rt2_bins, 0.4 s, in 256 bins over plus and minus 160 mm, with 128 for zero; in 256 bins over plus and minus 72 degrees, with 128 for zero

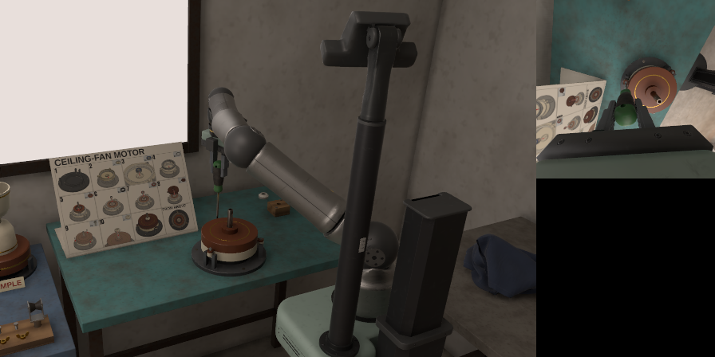R 613 149 1047, 0 0 -100, -92 -40 0, 32. Camera -845 797 1748, 79 -45 -41, -47 -88 6

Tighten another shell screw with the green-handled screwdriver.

0 128 129 128 128 128 218 255
